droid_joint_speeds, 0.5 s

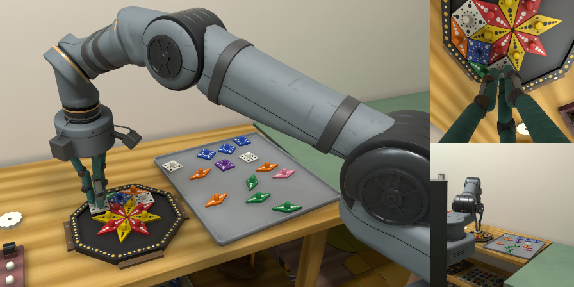R joints -17 -16 67 47 -25 74 -85, 656 321 44, 9 -2 -100, -98 -17 -8, 11. Torso joints 762. Base. Camera -10 365 535, 79 -37 -49, -41 -91 3

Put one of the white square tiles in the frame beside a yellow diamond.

[0.00, -0.01, 0.03, 0.01, -0.01, -0.04, 0.04, 0.94, 0.000, 0.000, 0.000, 0.000]
